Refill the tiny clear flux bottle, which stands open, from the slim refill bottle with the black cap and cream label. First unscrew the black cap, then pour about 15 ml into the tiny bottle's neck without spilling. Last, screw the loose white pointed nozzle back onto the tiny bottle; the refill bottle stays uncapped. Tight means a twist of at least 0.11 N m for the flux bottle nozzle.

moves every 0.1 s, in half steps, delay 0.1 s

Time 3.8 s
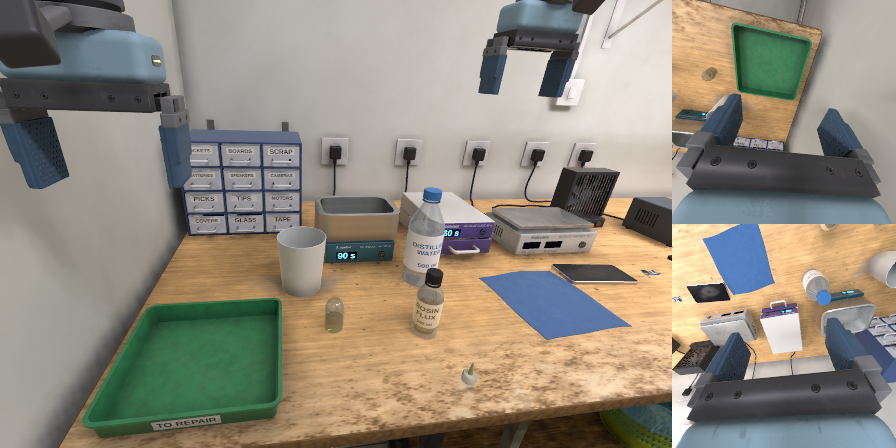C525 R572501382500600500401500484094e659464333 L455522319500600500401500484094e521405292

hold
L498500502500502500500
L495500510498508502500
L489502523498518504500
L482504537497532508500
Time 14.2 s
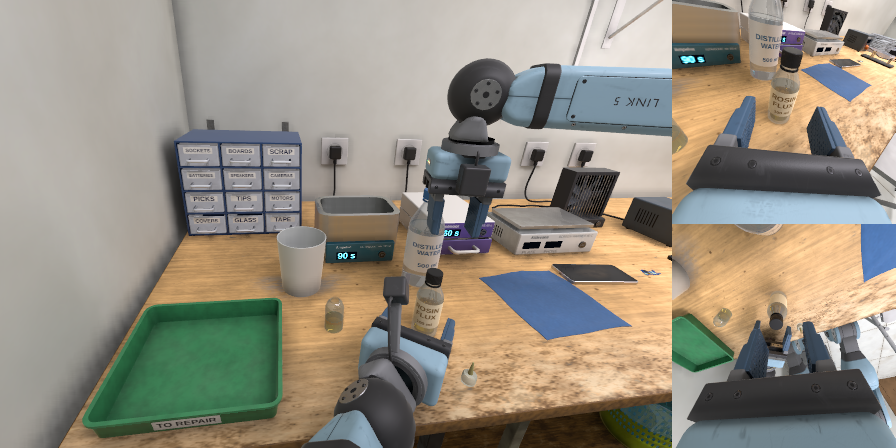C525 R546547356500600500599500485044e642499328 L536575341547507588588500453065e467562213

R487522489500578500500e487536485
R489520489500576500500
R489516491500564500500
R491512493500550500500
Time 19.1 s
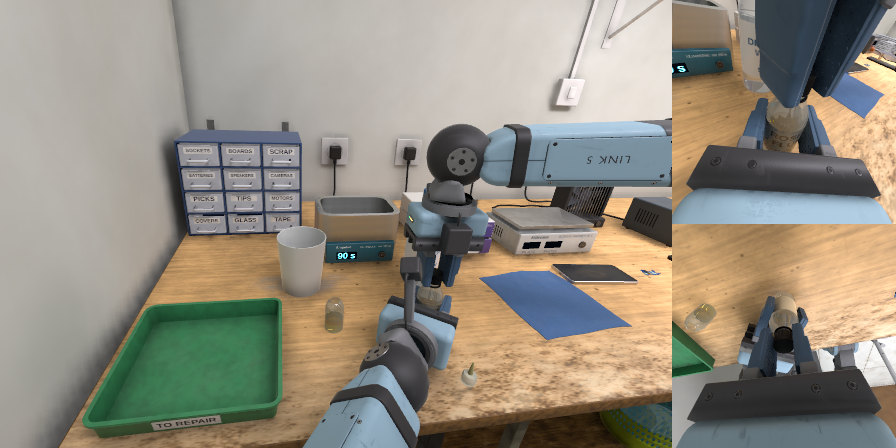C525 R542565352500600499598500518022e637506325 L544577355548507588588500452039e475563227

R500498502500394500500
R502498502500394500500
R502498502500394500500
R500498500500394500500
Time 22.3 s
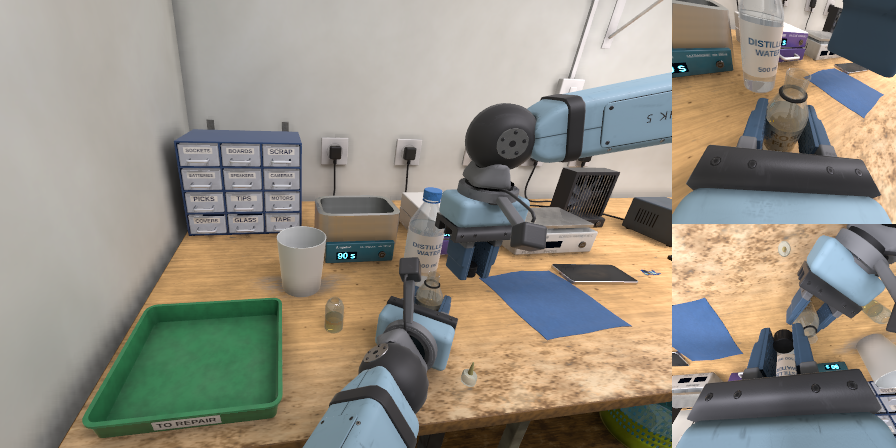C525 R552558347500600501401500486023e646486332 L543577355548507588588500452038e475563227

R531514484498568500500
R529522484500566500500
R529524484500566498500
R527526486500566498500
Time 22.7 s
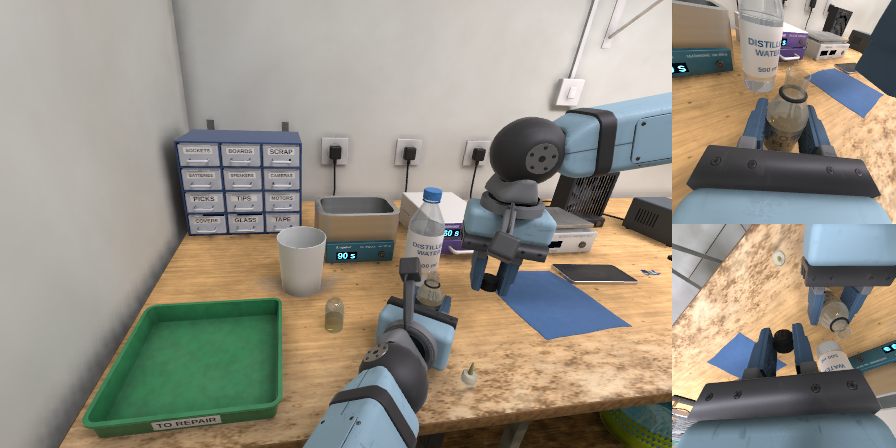C525 R558562343500600500407500537023e654489331 L543577355548507588588500452038e475563227

R527526486500566500500
R529526486500566502500
R529526484500566500500 L500498500500498500500
R527526484500568500500 L500488498496496502500
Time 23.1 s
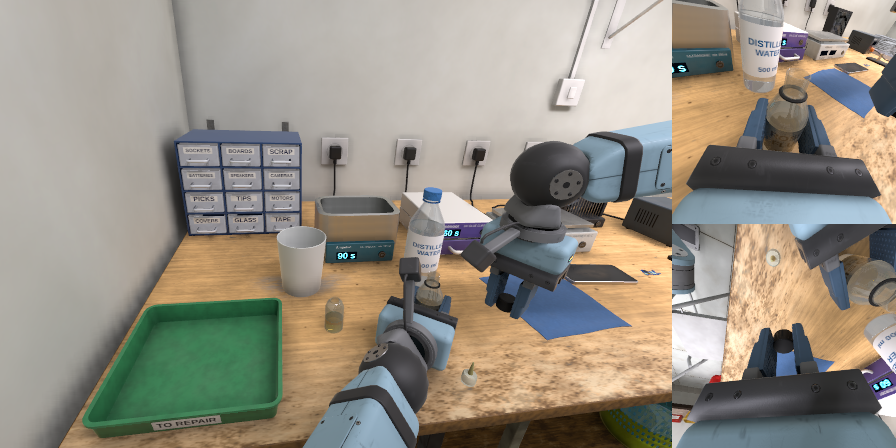C525 R565568340500600500437500578023e660495328 L543577355547507588588500452038e475563227

R529528486500568500500 L498480498490494505500
R527528486500566500500 L494484494484488507500e467486516
R525528488500566500500 L491494491477482510500e475488512
R521532489500566500500 L491500487473478512500e479488515
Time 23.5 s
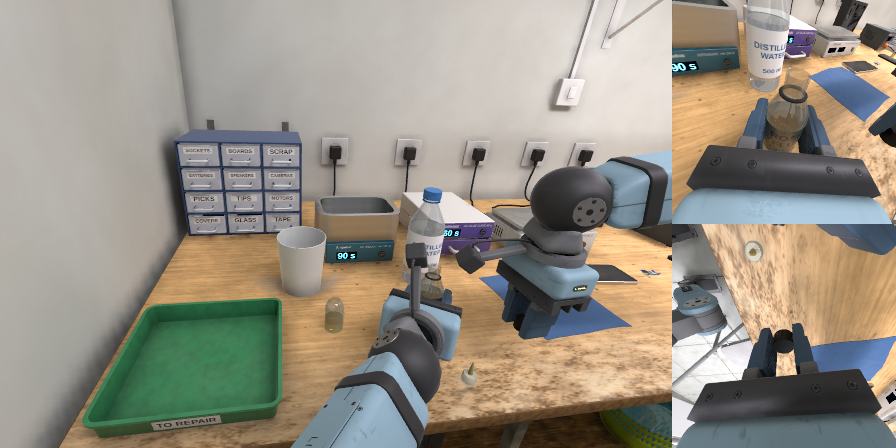C525 R571574337500600500484500599023e666501325 L542574354540517590591500459038e470561229

R515538491500566500500 L489502487473478510500
R510544495500562500500 L485502487472480508500
R504544498500556500500 L485502487472480508500
R500538500500542500500 L485502485472478508500
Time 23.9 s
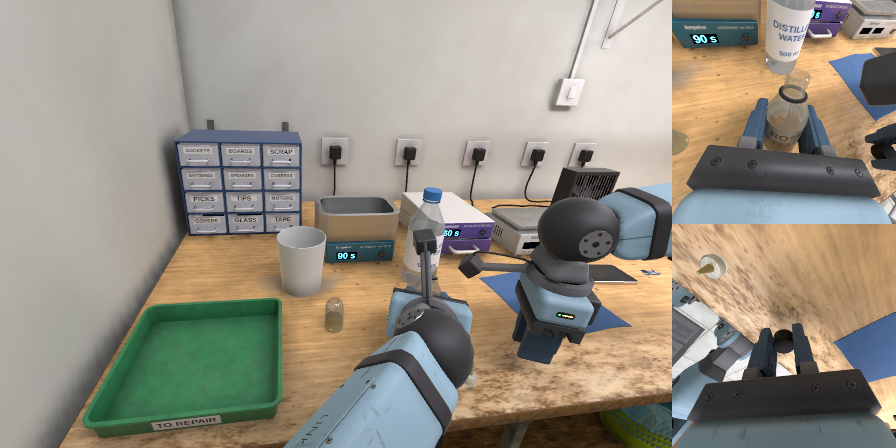C525 R574583335500600500533500594023e669508321 L539574351523539589597500475038e466558232

R500530500500528500500 L481504485472478506500
R500518500502514500500 L479504485470480504500
R500510500500504500516 L479506483470480502500
L477506484472478502500e518506505
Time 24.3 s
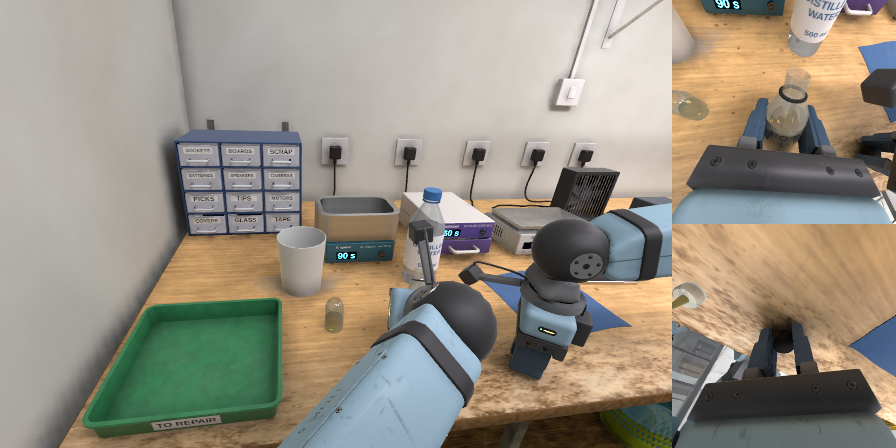C525 R574589335500600500550500587023e668513318 L535575347508559581600500491038e467558234

L475506486472478502500e520506507
L473506484470478500500e517504509
L473508484470480498500
L471508486472480496500
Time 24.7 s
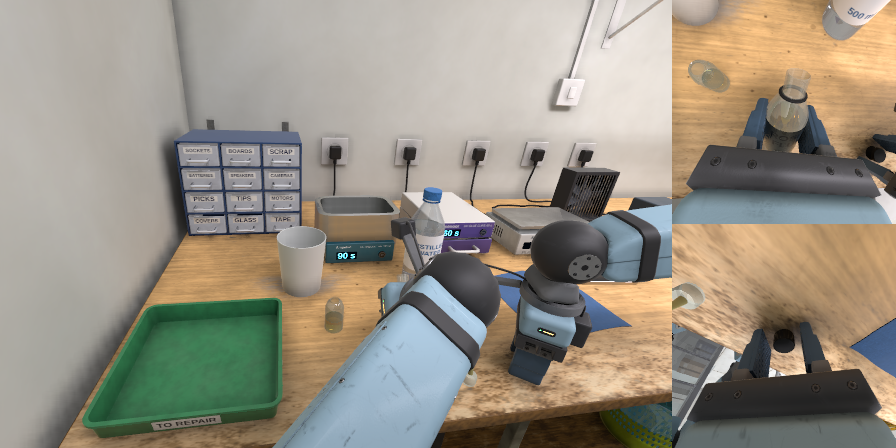C525 R574589335500600500550500587039e668514318 L530577344495575566600500508038e470559236

R500498498 L469508486472478496500
R496486496 L465508486472478496500
R487472493 L463508486472480494500
R469470480500502500500 L461506489471480492500
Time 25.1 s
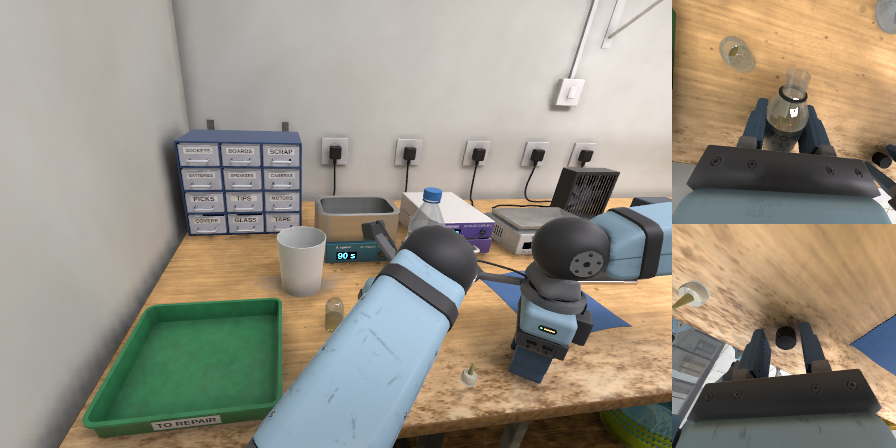C525 R573587335500600500550500587039e668513318 L522579341489588546597500524038e472559238

R448476467500504500500 L461504489473480492500e511500507
R433480464500504500500 L463500490478482493500
R428482471500504500500 L469498492484486495500
R437484486500506500500 L480496495488490495500
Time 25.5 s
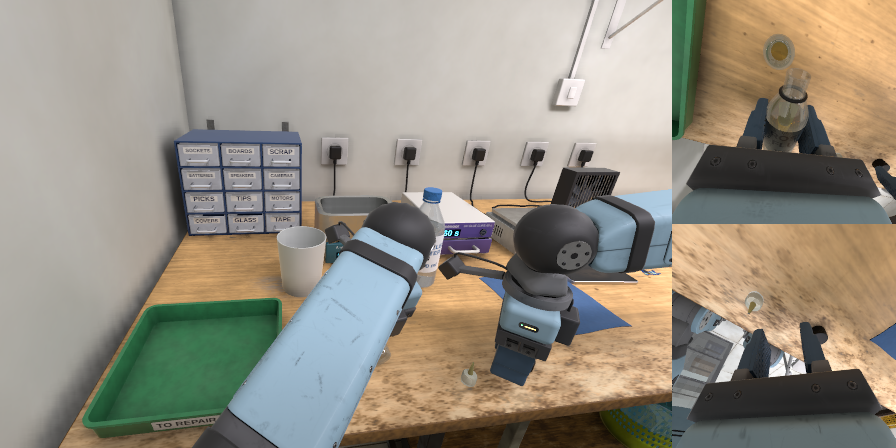C525 R561581328500600500552500586039e660514320 L514579338489596527593500537038e474559239

R452488501 L488498497492494497500
R470494506500502500500
R484498507500502500500
R492500505 L500498500
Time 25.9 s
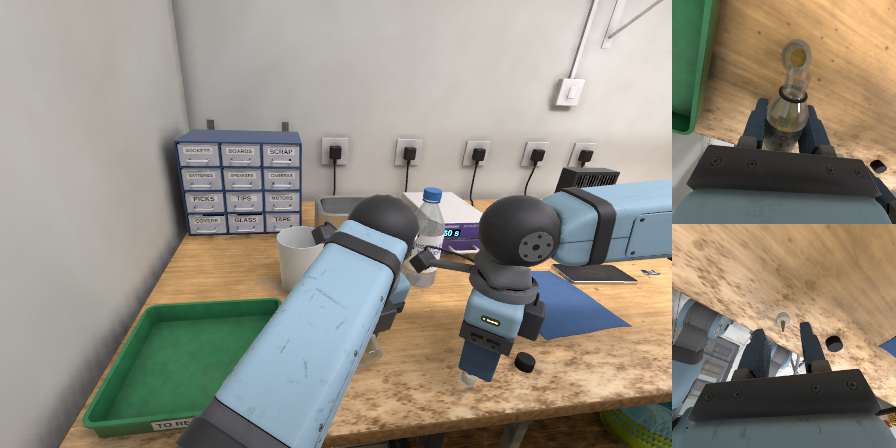C525 R552579328500600500554500584039e650514321 L512579338490597522591500541038e473559240

hold
hold
hold
hold
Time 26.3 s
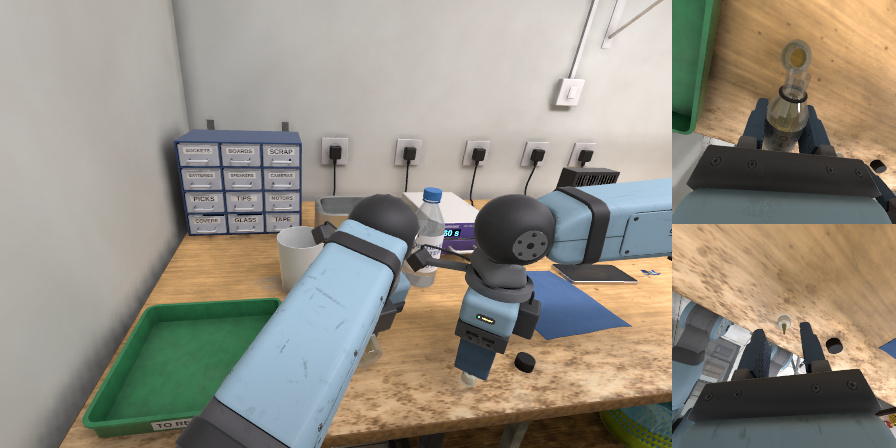C525 R551579328500600500554500584039e649514321 L511579338490597522591500541038e473559240

hold
hold
hold
R500510500
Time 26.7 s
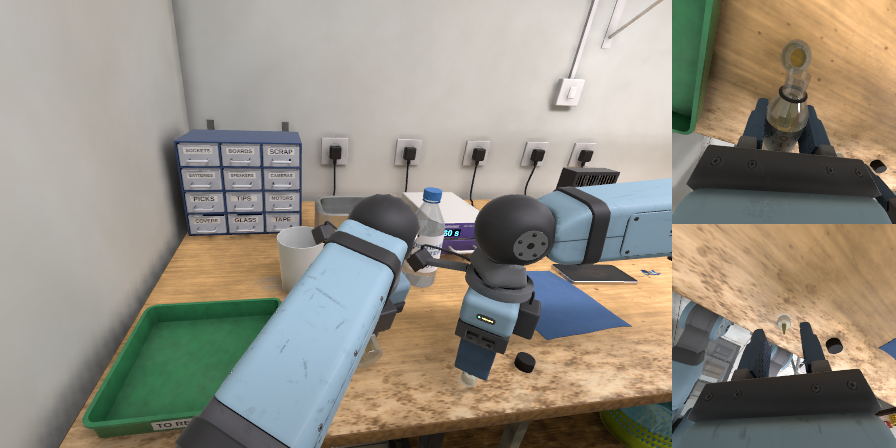C525 R551579328500600500554500584039e649514321 L511579338490597522591500541038e473559240

R500520500
R500528498
R500532498
R500528500
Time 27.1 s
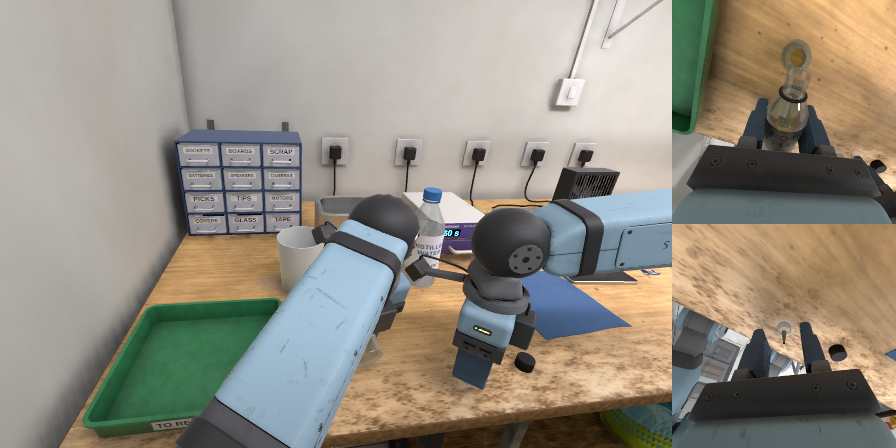C525 R551584328500600500555500584039e649516320 L512579338490597522591500541038e473559240

R500522500
R500514500
R500508500502500500495
R500504500
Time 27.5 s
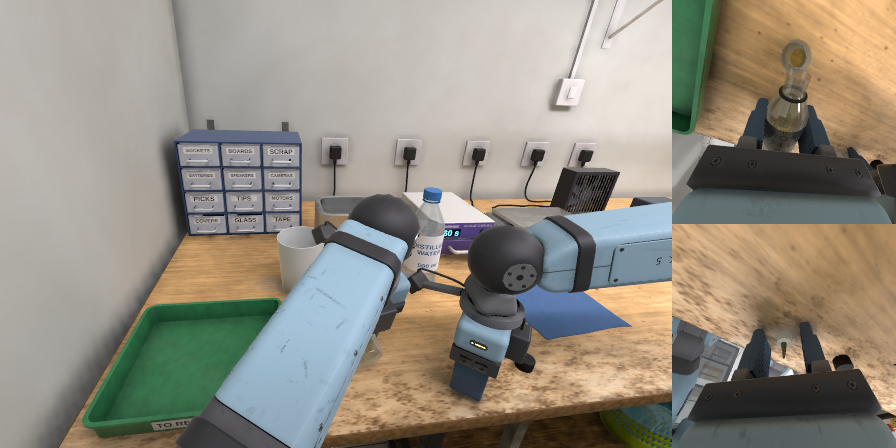C525 R551589328500600500554500584039e648518319 L512579338490597522591500541038e473559240

hold
R500500500500500500495
hold
R500500500500500500495
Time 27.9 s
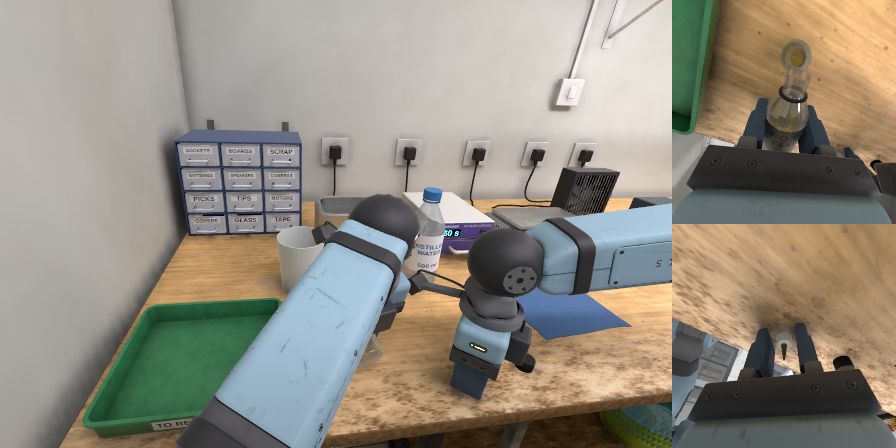C525 R551589328500600500554500584029e648518319 L512579338490597522591500541038e473559240

hold
R500500500500500500495
hold
R500500500500500500495
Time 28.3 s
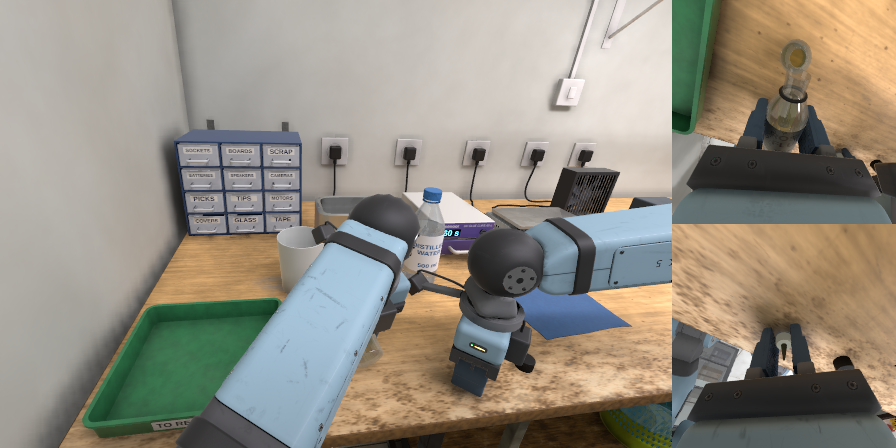C525 R551589328500600500554500584019e648518319 L512579338490597522591500541038e473559240

hold
hold
R498498500
R496486504500502500495
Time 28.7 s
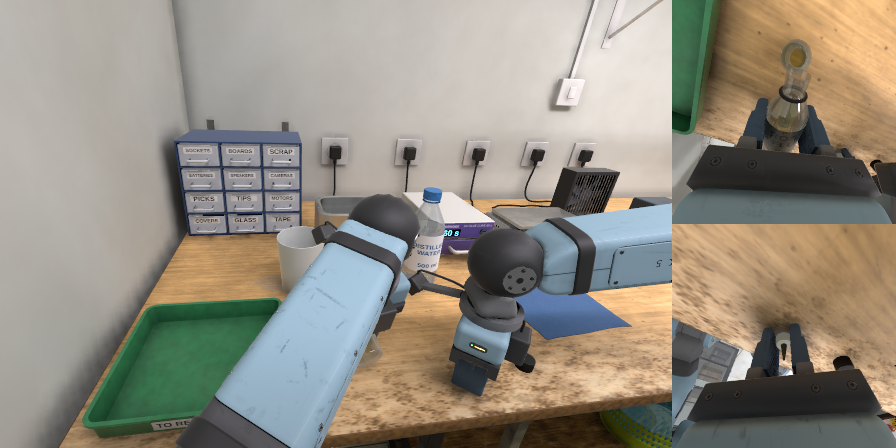C525 R551589328500600500554500584017e648518319 L512579338490597522591500541038e473559240

R493474513500504500500
R482474535498506500500
R470480558500510500500
R461486573500514500500
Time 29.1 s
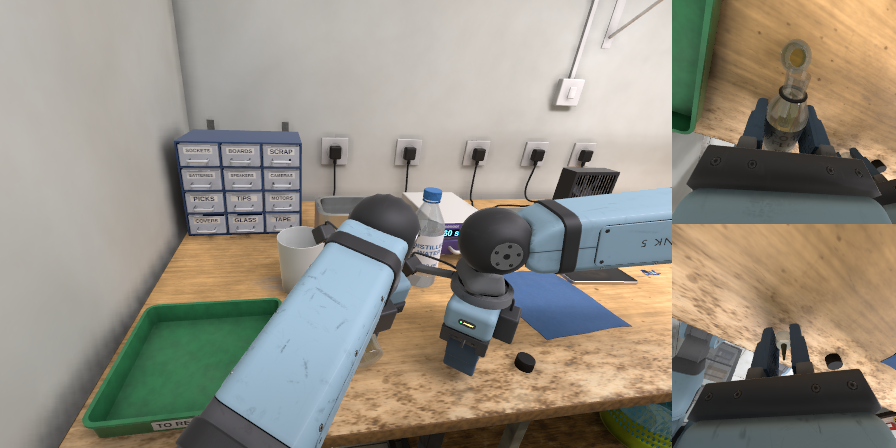C525 R548584334500600500558500582017e646516320 L512579338490597522591500541038e473559240

R455492581500516500500 L500500502498498500500
R453494583502518500500 L500500502496498498500
R451494581502518500500 L498500500492500497500
R447492580502520500500 L498498500490500495500
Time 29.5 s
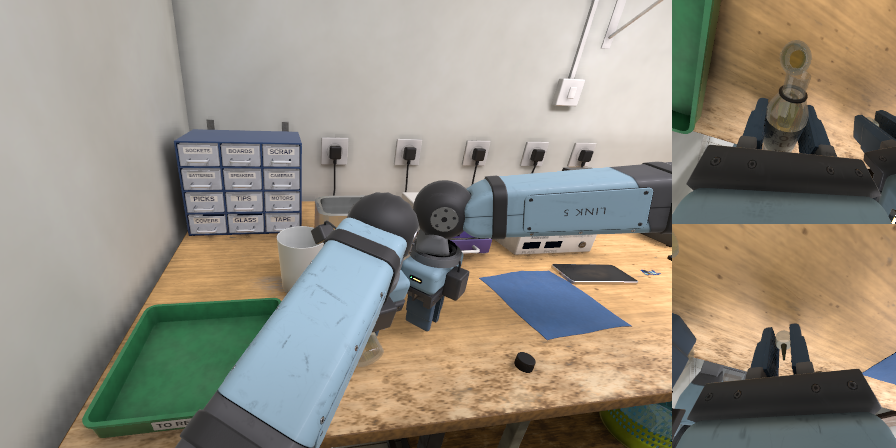C525 R538582352500600500568500574017e632513321 L512579338491598520591500541038e474559241

R447492578502522502500 L500498502487500493500
R454494565502518502500 L500500500488500495500
R463494551502514500500 L500500500492500497500
R474496534502510500500 L500500500494500498500
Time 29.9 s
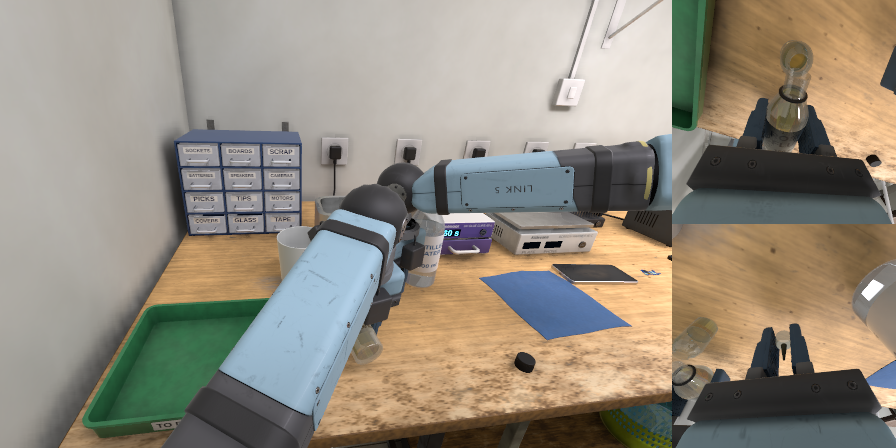C525 R528581367500600499578500563017e613509318 L511579338495599511591500541038e475558243

R484498523502506500500 L500498500496500498500
R493498513500504500500
hold
R500500500 L500500500
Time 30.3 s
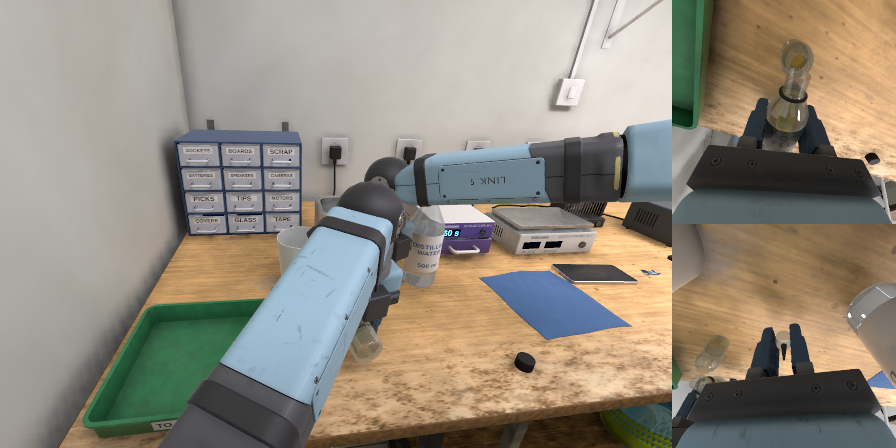C525 R524580372500600500581500559017e603506316 L511579338496600509591500541038e475558245

hold
hold
hold
hold
